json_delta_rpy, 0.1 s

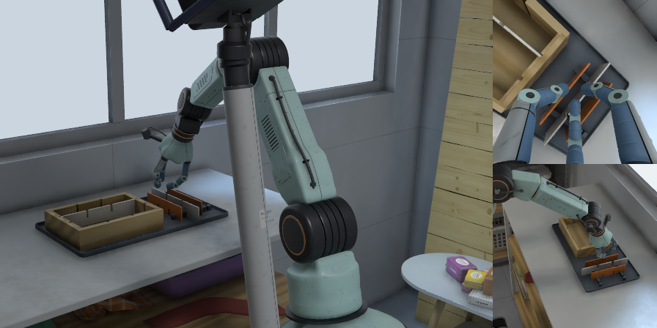R 588 -73 931, 41 11 -91, 20 -98 -3, 21, tips 0 -19 147, 16 10 146, -16 9 146. Base. Camera -908 990 1515, 71 -65 -28, -67 -74 2

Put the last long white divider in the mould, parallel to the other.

{"arm": {"position": {"x": -1.2, "y": -9.0, "z": -3.6}, "rotation": {"roll": -0.2, "pitch": 0.3, "yaw": -3.7}}}
